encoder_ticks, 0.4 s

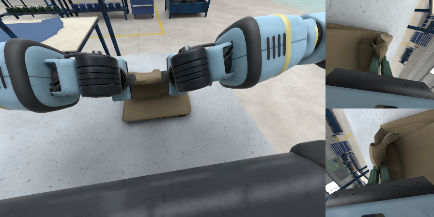R joints 137 30 -102 125 51 -83 11, 537 -85 134, 74 3 -67, -68 3 -74, 7. L joints 127 30 -91 123 48 -89 4, 539 74 131, 72 -5 -69, 69 1 72, 8. Torso joints 342. Base. Head -8 55. Camera 207 -10 411, 57 -8 -82, -14 -99 0
3607,2394,889,3473,2625,1103,2179,7,3490,2388,1010,3452,2598,1037,2091,8,342,0,0,2048,1955,2674

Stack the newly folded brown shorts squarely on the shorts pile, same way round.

3571,2385,856,3540,2533,1056,2256,5,3454,2385,972,3521,2510,998,2161,8,342,0,0,2048,1955,2674
